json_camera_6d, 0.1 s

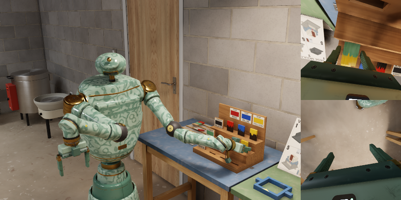R -331 300 1367, 3 96 29, 80 -19 57, 110. L 527 266 1762, 76 18 62, -58 -21 78, 60. Base. Camera 1663, -3 -96 -29
{"right": {"position": [-0.331, 0.300, 1.367], "rotation": [-0.604, -0.211, 0.768, 0.796, -0.194, 0.573], "gripper": 0.110}, "left": {"position": [0.527, 0.266, 1.762], "rotation": [-0.273, 0.960, 0.059, -0.585, -0.215, 0.782], "gripper": 0.060}, "base": [0.000, 0.000, 0.000]}

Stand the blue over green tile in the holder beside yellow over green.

{"right": {"position": [-0.331, 0.300, 1.367], "rotation": [-0.604, -0.211, 0.768, 0.796, -0.194, 0.573], "gripper": 0.110}, "left": {"position": [0.526, 0.265, 1.762], "rotation": [-0.273, 0.960, 0.059, -0.585, -0.214, 0.782], "gripper": 0.063}, "base": [0.000, 0.000, 0.000]}
